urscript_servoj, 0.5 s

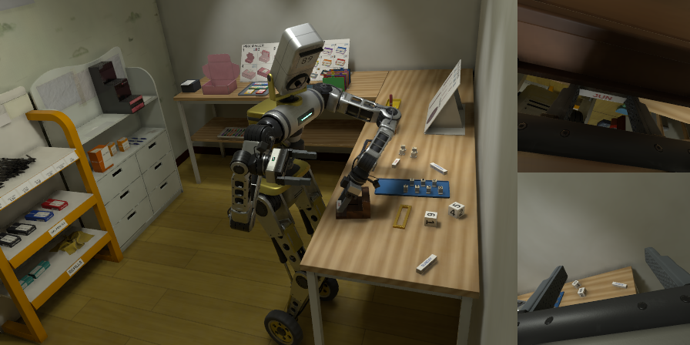R joints 5 37 60 132 -90 82 -3, 363 -385 397, 92 38 -10, 36 -91 -18, 110. L joints 70 17 -99 101 -83 69 107, 263 -39 37, -44 -23 -87, 47 -88 0, 63. Torso joints 423. Base. Camera 995 -1326 1009, -58 66 -47, 79 60 -14
servoj([0.0788, 0.6392, 1.0437, 2.3038, -1.5699, 1.4319, -0.0442]) # right
rq_move(0) # right
servoj([1.2247, 0.2989, -1.7228, 1.7612, -1.4434, 1.2016, 1.8659]) # left
rq_move(109) # left
set_torso([0.423])
set_base([0.000, 0.000, 0.0000])

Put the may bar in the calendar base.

servoj([1.2140, 0.2959, -1.7301, 1.7498, -1.4516, 1.1942, 1.8572]) # left
rq_move(132) # left
